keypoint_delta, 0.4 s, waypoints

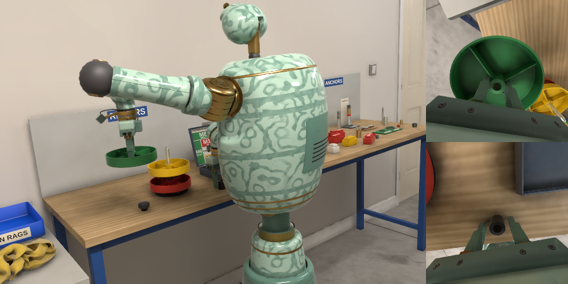R -4 508 1560, 0 100 0, 76 0 65, 48. L -297 302 1306, 0 100 0, -10 0 99, 31. Base. Camera 532, -2 21 98, 100 8 0

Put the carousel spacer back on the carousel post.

R500499500536500532463500470 L500499500504501470497501531 B500500500
